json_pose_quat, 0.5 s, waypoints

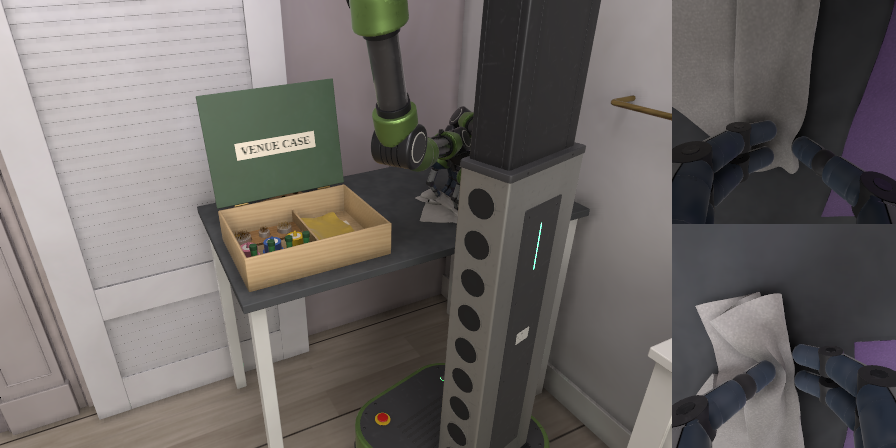R 351 -296 30, 0 0 -100, -22 -98 0, 14, tips 0 -15 144, 12 15 145, -12 15 145. L 211 -261 30, 1 0 -100, -22 -98 0, 13, tips 0 15 143, 12 -14 145, -12 -15 145. Base. Camera -668 861 715, 72 -51 -46, -60 -80 -4
{"right": {"position": [0.351, -0.296, 0.030], "rotation": [0.001, 0.994, -0.111, 0.001], "gripper": 0.014, "thumb": [0.000, -0.015, 0.144], "index": [0.012, 0.015, 0.145], "middle": [-0.012, 0.015, 0.145]}, "left": {"position": [0.211, -0.261, 0.030], "rotation": [0.001, 0.994, -0.112, 0.003], "gripper": 0.013, "thumb": [0.000, 0.015, 0.143], "index": [0.012, -0.014, 0.145], "middle": [-0.012, -0.015, 0.145]}, "base": [0.000, 0.000, 0.000]}

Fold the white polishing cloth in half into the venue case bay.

{"right": {"position": [0.349, -0.304, 0.035], "rotation": [0.002, 0.994, -0.111, 0.000], "gripper": 0.036, "thumb": [0.000, -0.027, 0.145], "index": [0.012, 0.026, 0.147], "middle": [-0.012, 0.026, 0.146]}, "left": {"position": [0.211, -0.254, 0.041], "rotation": [-0.001, 0.994, -0.112, 0.005], "gripper": 0.037, "thumb": [0.000, 0.027, 0.145], "index": [0.012, -0.026, 0.146], "middle": [-0.012, -0.027, 0.146]}, "base": [0.000, 0.000, -0.001]}
